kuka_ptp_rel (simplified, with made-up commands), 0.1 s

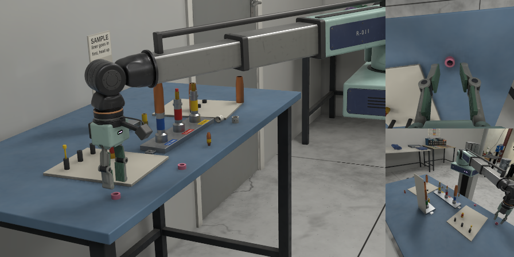R joints -56 88 202 202 0 -88 59, 535 714 887, 0 0 -100, 6 100 0, 36. Torso joints 651. Camera -205 1782 1388, 43 -85 -29, -90 -44 -5

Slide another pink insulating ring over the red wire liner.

PTP_REL {A1 0.05, A2 -0.53, A3 0.5, A4 0.5, A5 0.00, A6 0.52, A7 -0.05}
